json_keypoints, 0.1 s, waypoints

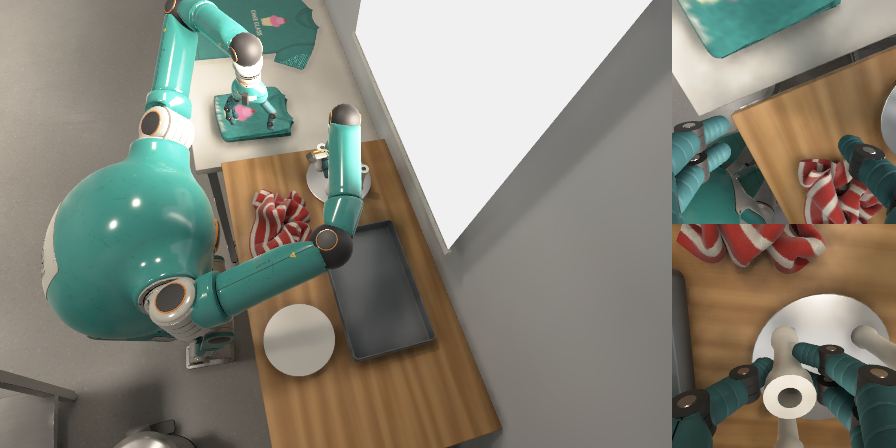R 500 88 114, -1 2 -100, -16 99 2, 12, tips 0 -15 145, 12 14 146, -12 14 146. L 309 271 169, -1 1 -100, 91 -41 -1, 83, tips 0 51 146, 12 -49 147, -12 -50 147. Base. Camera 245 -532 1059, 21 44 -87, 96 -24 11
{"right": {"points": [500.5, 85.5, 234.0, 502.5, 72.3, 113.6, 497.3, 103.9, 114.4], "thumb": [0.0, -14.9, 144.7], "index": [11.5, 14.4, 146.0], "middle": [-11.5, 14.0, 146.4]}, "left": {"points": [310.0, 270.6, 289.0, 356.2, 250.1, 168.4, 261.8, 292.6, 169.5], "thumb": [0.0, 51.1, 145.9], "index": [11.5, -49.4, 146.8], "middle": [-11.5, -49.5, 147.0]}, "base": [0.0, 0.0, 0.000]}

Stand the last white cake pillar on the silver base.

{"right": {"points": [498.2, 94.2, 221.5, 500.8, 85.8, 101.4, 497.6, 105.6, 101.6], "thumb": [0.0, -7.9, 141.7], "index": [11.5, 9.4, 144.0], "middle": [-11.5, 7.4, 143.7]}, "left": {"points": [309.9, 270.5, 289.1, 356.2, 249.9, 168.5, 261.6, 292.6, 169.6], "thumb": [0.0, 50.8, 145.8], "index": [11.5, -49.4, 146.7], "middle": [-11.5, -49.1, 147.0]}, "base": [0.1, 0.1, 0.000]}
